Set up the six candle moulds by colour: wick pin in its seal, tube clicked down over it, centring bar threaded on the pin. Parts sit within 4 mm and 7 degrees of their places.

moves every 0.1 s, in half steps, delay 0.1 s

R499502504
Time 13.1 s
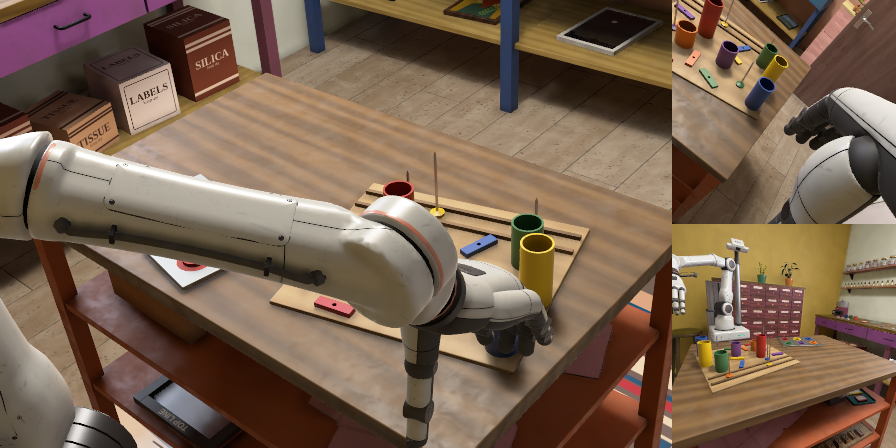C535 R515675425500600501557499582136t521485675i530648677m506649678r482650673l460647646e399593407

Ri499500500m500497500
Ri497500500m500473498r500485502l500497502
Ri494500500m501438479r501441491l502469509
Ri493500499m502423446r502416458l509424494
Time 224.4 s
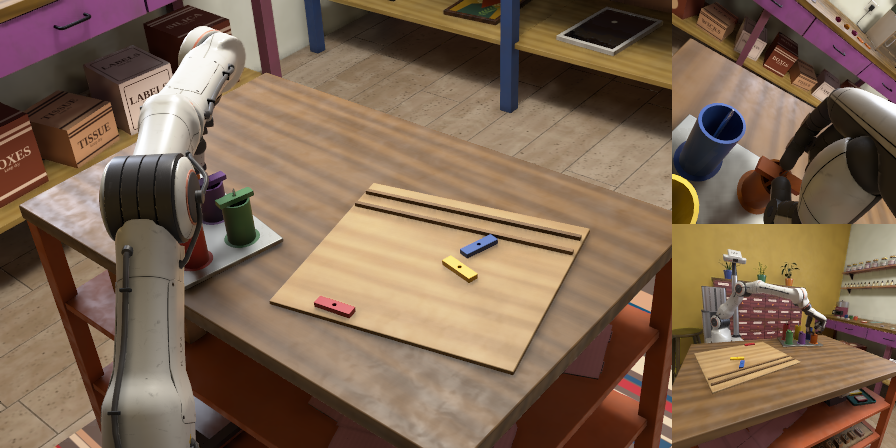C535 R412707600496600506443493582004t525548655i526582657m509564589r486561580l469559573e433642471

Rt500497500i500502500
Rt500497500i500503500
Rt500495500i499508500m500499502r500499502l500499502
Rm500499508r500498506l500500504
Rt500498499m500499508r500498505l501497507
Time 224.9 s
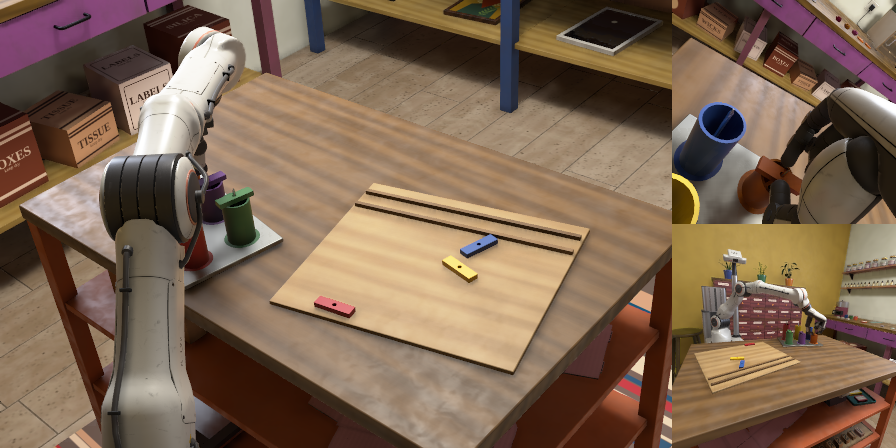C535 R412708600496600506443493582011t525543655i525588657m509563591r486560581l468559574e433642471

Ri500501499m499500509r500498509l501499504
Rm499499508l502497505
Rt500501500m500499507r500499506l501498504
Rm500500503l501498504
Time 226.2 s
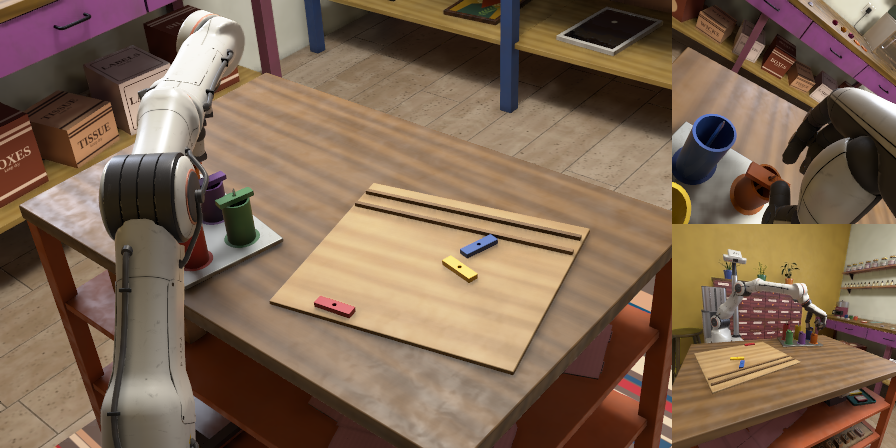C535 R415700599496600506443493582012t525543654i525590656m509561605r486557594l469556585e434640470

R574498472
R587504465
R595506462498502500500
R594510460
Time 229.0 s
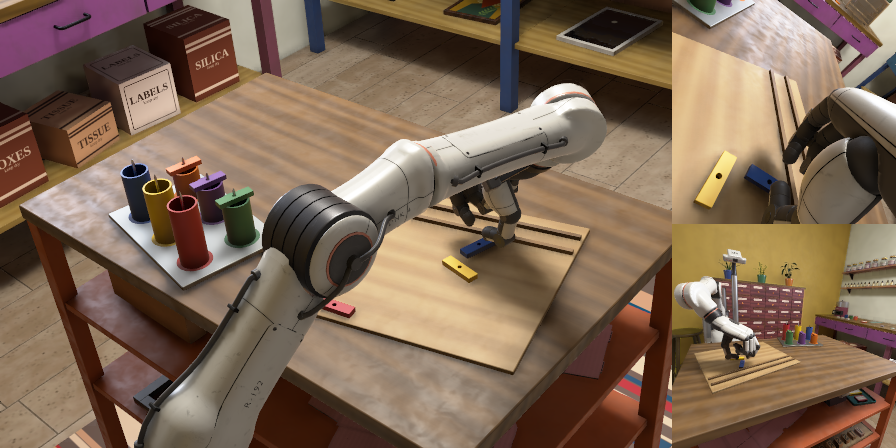C535 R535715545496600506446493584012t525543654i525590656m509561605r486557594l469556585e481647452

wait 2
R501504504
hold
R500508502
R500514502
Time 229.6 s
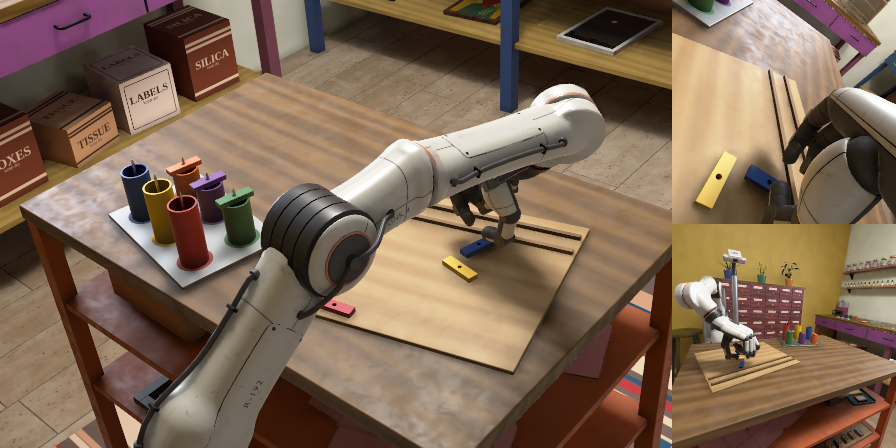C535 R535716545496600506447493584012t525543654i525590656m509561605r486557594l469556585e480646452

R500524502
R498532502
R498532502
R500524502
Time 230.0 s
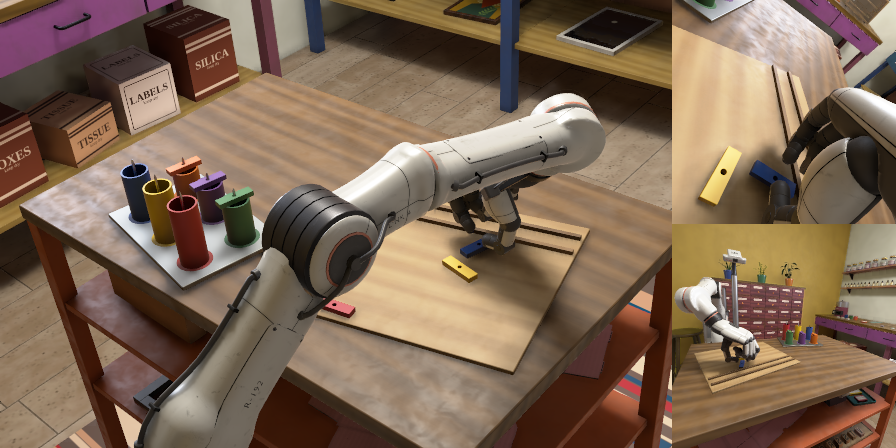C535 R535721545496600506447493584012t525543654i525590656m509561605r486557594l469556585e481647452

R500516502
hold
hold
Rt500502500i500497500
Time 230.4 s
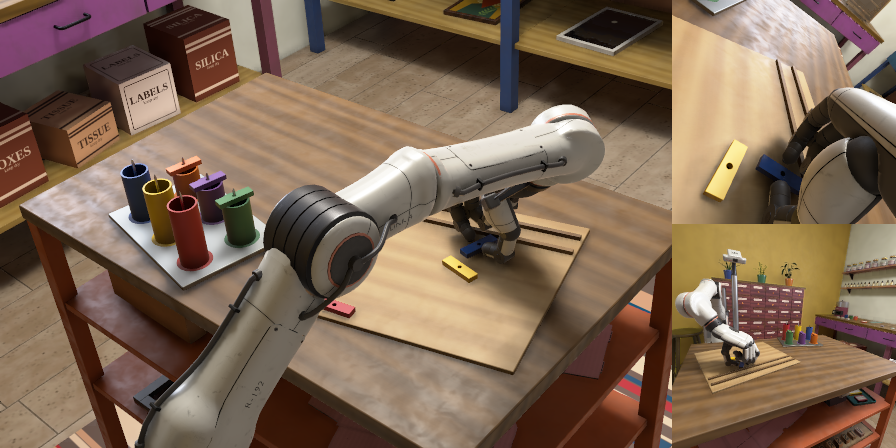C535 R535723545496600506447493584011t525543654i525590656m509561605r486557594l469556585e481647452

Rt500505500i500495500
R498504502
Ri501495500
Rt500502500i501495500
Rt500502500i501495500
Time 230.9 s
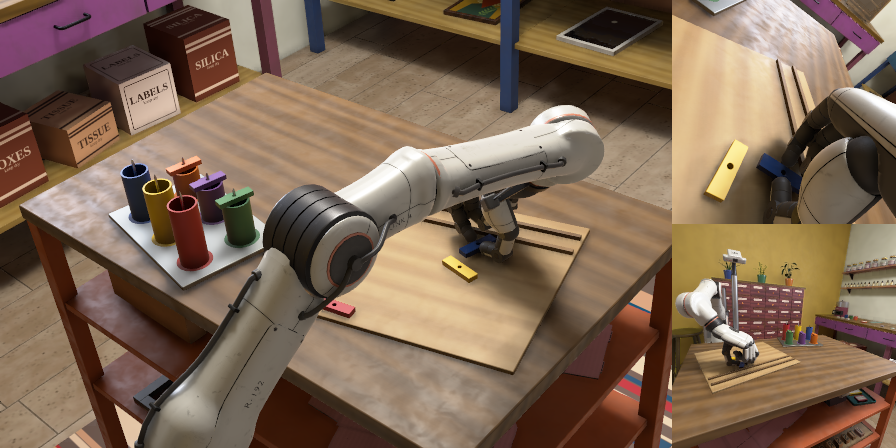C535 R535723545496600506447493585005t525548654i525586657m509561605r486557594l469556585e481647452

Rt500499499i500499499
Rt500503498i500496497m500500497r500501497l501500498
Rt501506497i501493496m500499495r500500496l501501496
Rt501508497r500500496
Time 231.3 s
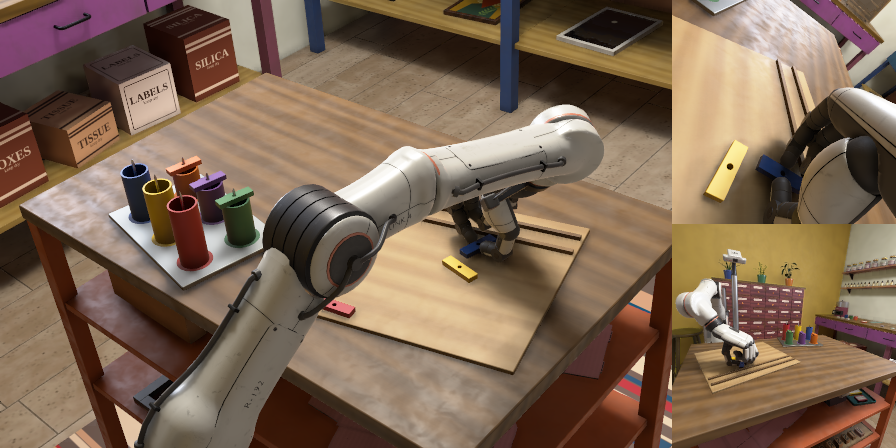C535 R535723545496600506447493584003t524548654i526583656m509562604r486557592l470556583e481647452

Rt501509497i501492497m500500495r500500496l501501496
Rm500500495r500500496l501501497
Rr500500496l501501497
Rm500500496r500501496l500501497
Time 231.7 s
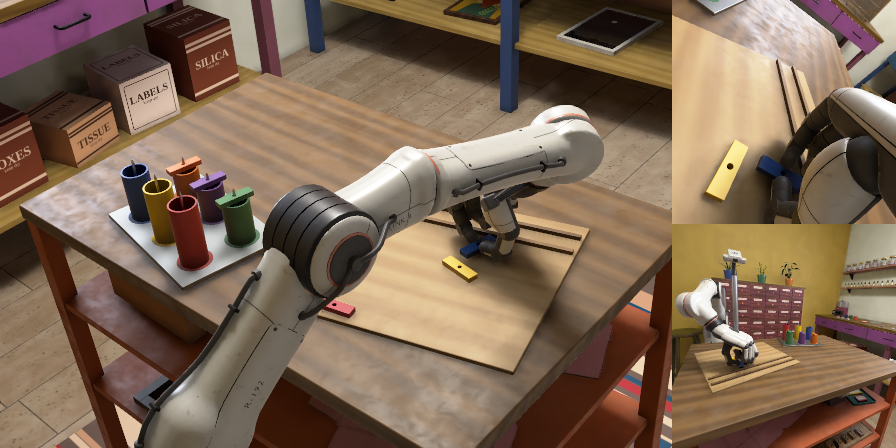C535 R535723545496600506447493584002t524549654i526582656m509561597r486557587l470557578e481647452

Rm500500496r499501496l500500497
Rm500500496r499501496l500501497
Rm500501497r499501497l500501497
hold
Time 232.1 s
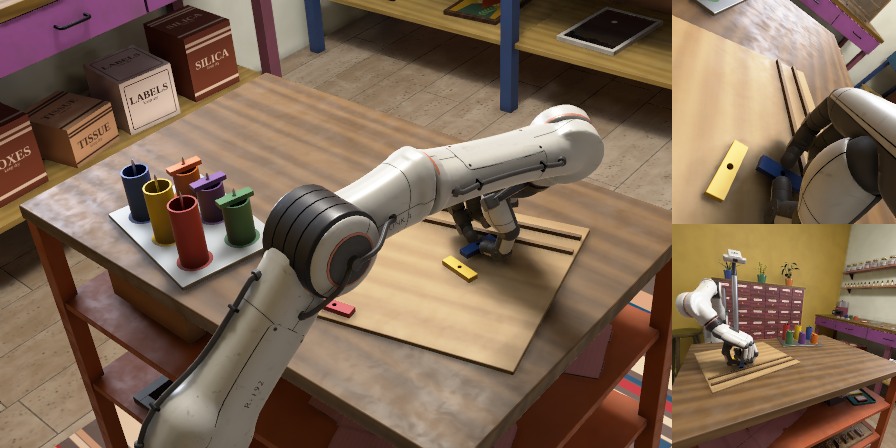C535 R535723545496600506447493584002t524549654i526582656m509561592r486558582l469558575e481647452

Rm500502498r500502498l500501498
R500504502
hold
Rm500501499r499502499
hold
R498496502
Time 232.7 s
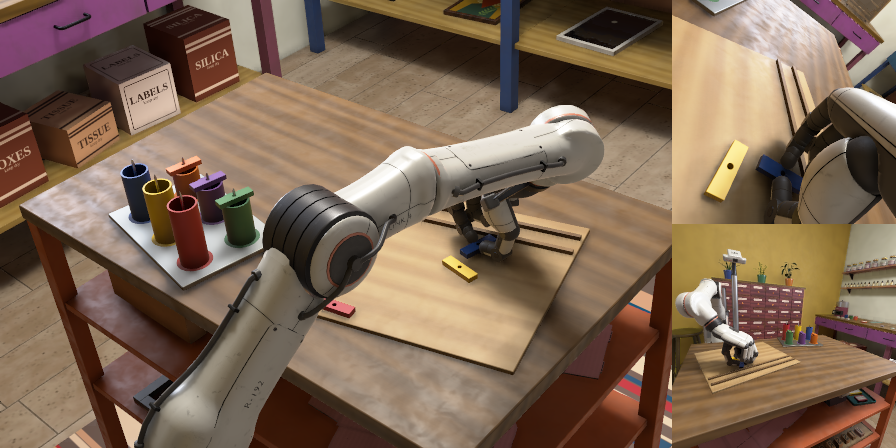C535 R535723545496600506447493584003t524549654i526582656m509564589r485561579l469560572e481647452

R496484503
R487464507
R470444514500498500500
R447434520
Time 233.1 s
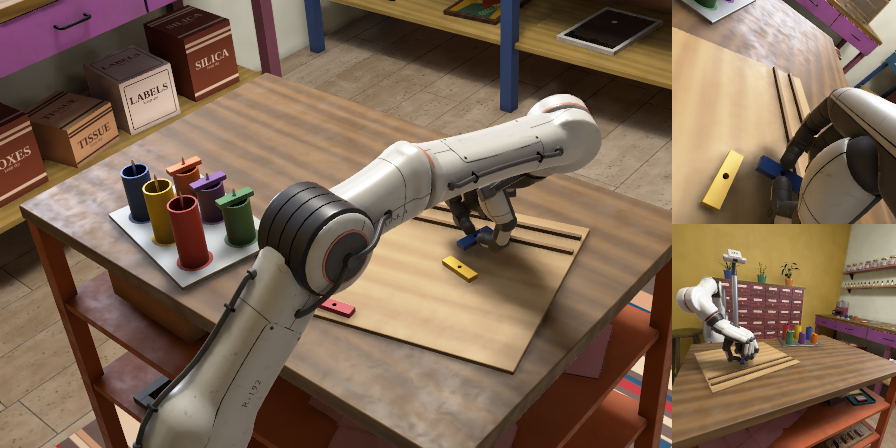C535 R532715545496600506447492584003t524549654i526582656m509564589r485561579l469560572e478644451

R426438526
R412448529
R406458530498498500500
R400466531
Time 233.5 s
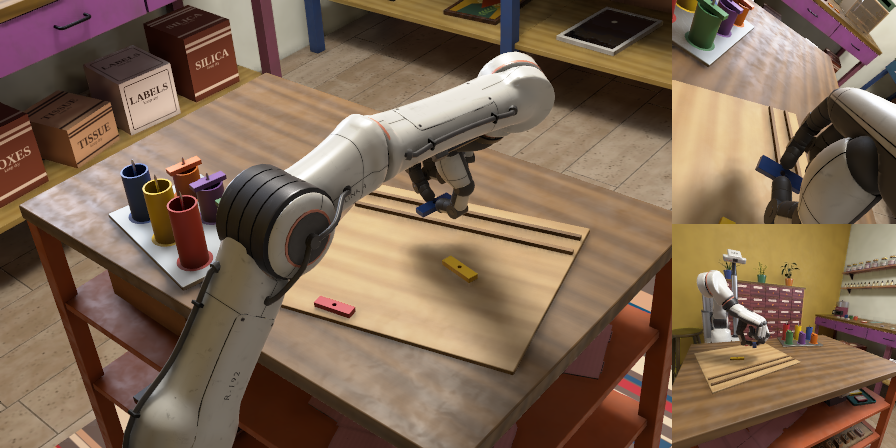C535 R516704550496600506446493584003t524549654i526582656m509564589r485561579l469560572e470638450

R400472533
R398476533
R398480533500498502500
R398484533
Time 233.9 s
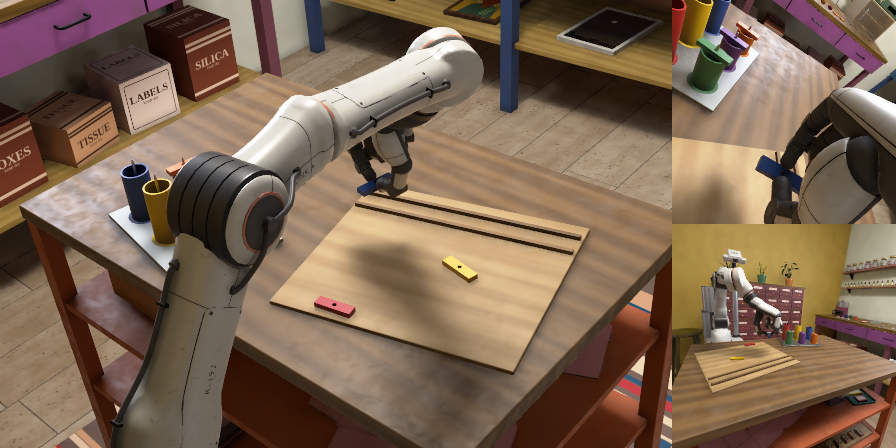C535 R491696558496600505445493583003t524549654i526582656m509564589r485561579l469560572e457630448

R398486533500498500500
R396488534
R396488534
R396490534502498502500
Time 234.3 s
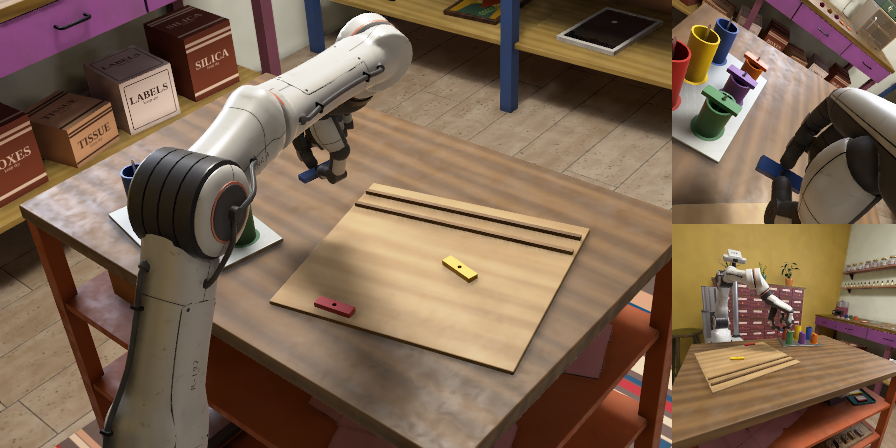C535 R468693565496600505445494583003t524549654i526582656m509564589r485561579l469560572e448627446

R396492534
R396494534500498502500
R396492534
R396490534
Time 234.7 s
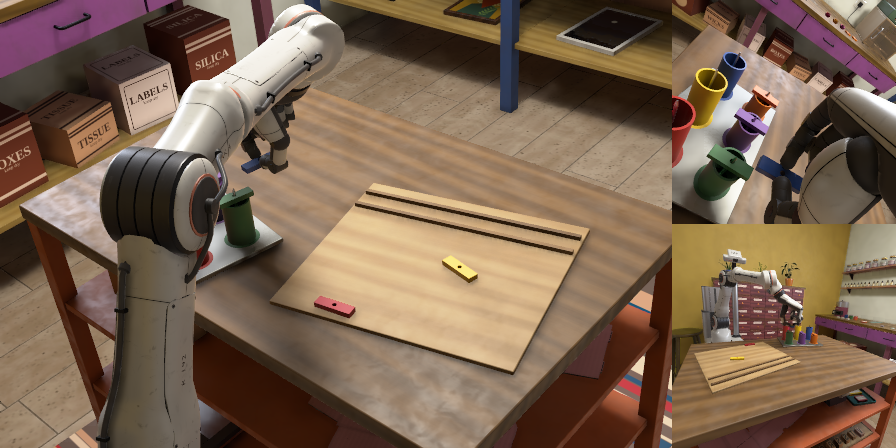C535 R446691571496600505443494582003t524549654i526582656m509564589r485561579l469560572e441626447

R396492534502498500500
R396492534
R395494536502498502500
R397494536
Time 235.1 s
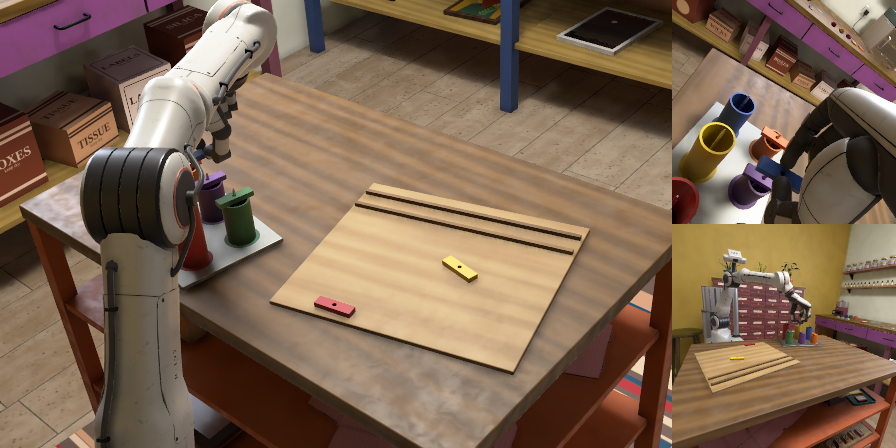C535 R425688577496600505443494582003t524549654i526582656m509564589r485561579l469560572e437627450

R397494536
R400494533500498502500
R412500529
R431502525
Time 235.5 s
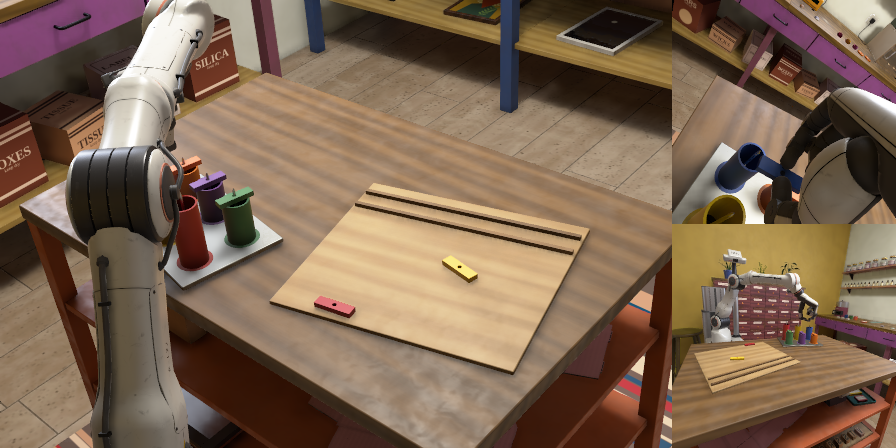C535 R403687584496600504442494581003t524549654i526582656m509564589r485561579l469560572e431630456

R455504519
R478506510
R491504506
hold
